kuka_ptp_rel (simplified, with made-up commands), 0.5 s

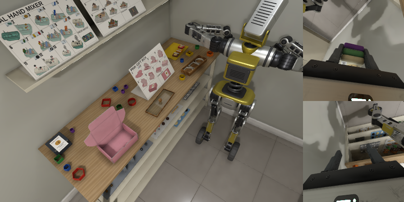R joints 58 48 -60 125 84 -83 -20, 350 -94 143, 0 41 -91, -100 0 1, 72. L joints 90 69 -97 134 82 -61 6, 357 169 145, 21 -35 -91, 86 51 0, 56. Torso joints 461. Base. Camera -1156 -149 1133, 50 44 -74, 57 -81 -10

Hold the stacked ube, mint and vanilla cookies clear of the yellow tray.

R: PTP_REL {A1 -0.64, A2 -4.96, A3 -2.72, A4 -1.36, A5 -4.42, A6 0.67, A7 2.95}
L: PTP_REL {A1 -2.37, A2 -20.50, A3 0.92, A4 -7.19, A5 2.06, A6 0.22, A7 -8.04}
L: GRIP(49.9)
SET_torso({t1 4.2})
